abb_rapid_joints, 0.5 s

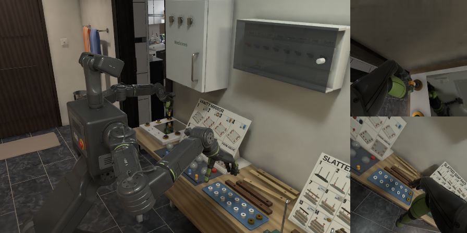R joints 92 112 -76 128 -91 69 -162, 322 -442 207, -1 0 -100, 100 -1 -1, 96, tips 15 -12 123, 21 106 124, 4 106 125, -13 107 122, -28 104 102. L joints 86 41 -94 40 75 -51 31, 682 470 83, -1 0 -100, -91 -42 1, 2, tips 15 -34 124, 16 -57 125, 6 -45 64, -10 -42 57, -21 -41 52. Torso joints 354. Base. Camera -329 -1118 831, 51 77 -38, 83 -56 0
T_ROB_R: MoveAbsJ [92.2,111.6,-75.6,127.7,-91.4,68.7,-161.5], vmax, fine, tool0;
T_ROB_R: g_MoveTo 96.0;
T_ROB_R: Set_thumb [15.0,-12.0,123.1];
T_ROB_R: Set_index [21.1,105.7,124.2];
T_ROB_R: Set_middle [4.0,106.2,125.3];
T_ROB_R: Set_ring [-12.5,106.7,121.6];
T_ROB_R: Set_little [-28.2,104.4,102.2];
T_ROB_L: MoveAbsJ [85.8,41.1,-93.7,39.8,74.8,-50.7,31.0], vmax, fine, tool0;
T_ROB_L: g_MoveTo 2.1;
T_ROB_L: Set_thumb [15.1,-33.9,124.1];
T_ROB_L: Set_index [16.2,-57.3,125.4];
T_ROB_L: Set_middle [6.2,-44.8,63.8];
T_ROB_L: Set_ring [-9.6,-42.4,56.6];
T_ROB_L: Set_little [-21.3,-41.2,51.7];
Set_torso [354.0];
Set_base [0.0,0.0,0.0];

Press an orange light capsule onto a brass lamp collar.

T_ROB_R: Set_thumb [14.9,-11.9,123.1];
T_ROB_L: MoveAbsJ [85.1,41.9,-94.1,41.6,73.2,-48.7,33.3], vmax, fine, tool0;
T_ROB_L: g_MoveTo 0.0;
T_ROB_L: Set_thumb [16.0,-41.4,122.1];
T_ROB_L: Set_index [16.9,-51.2,122.8];
T_ROB_L: Set_ring [-9.7,-42.7,56.5];
T_ROB_L: Set_little [-20.3,-40.4,52.4];
Set_base [-0.2,0.1,0.0];
